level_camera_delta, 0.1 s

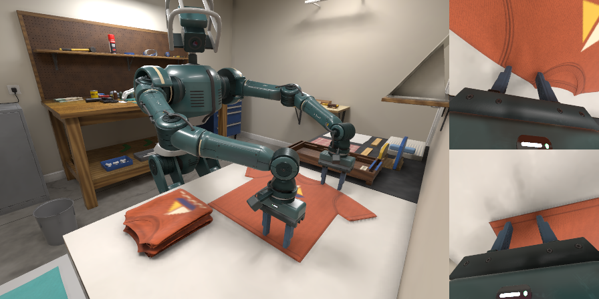R 141 406 444, 0 100 1, -71 0 70, 50. L 418 407 726, 0 100 0, -72 0 69, 51. Base. Camera 430, 1 35 94, 100 -1 0

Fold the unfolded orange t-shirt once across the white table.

R500502500 L500501500 B500500500
